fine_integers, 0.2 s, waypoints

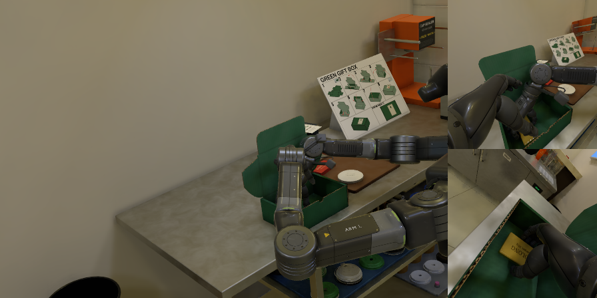R 578 124 17, 0 0 -100, 11 99 0, 66, tips 16 6 125, 21 88 125, 4 88 125, -13 87 122, -28 87 109. L 534 126 192, 10 -57 -82, -88 33 -34, 96, tips 15 12 123, 21 -106 124, 4 -107 125, -13 -107 122, -28 -103 103. Base. Camera -475 1245 914, 71 -59 -38, -67 -73 -14
57799,12402,1739,-1695,-31336,-30,6618,1592,644,12461,2093,8760,12527,372,8763,12501,-1291,8750,12192,-2800,8679,10919,53379,12567,19230,14850,-23669,8260,9600,1514,1206,12278,2099,-10569,12422,426,-10657,12538,-1288,-10712,12160,-2822,-10261,10287,0,0,0

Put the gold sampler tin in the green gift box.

57787,12420,1713,-1690,-31334,-21,6954,1492,544,12461,2090,8756,12523,372,9107,12508,-1288,8839,12188,-2779,8887,10913,53367,12578,19247,14854,-23677,8263,9600,1516,1218,12274,2065,-10587,12409,403,-10674,12514,-1297,-10714,12140,-2811,-10248,10293,-5,13,3
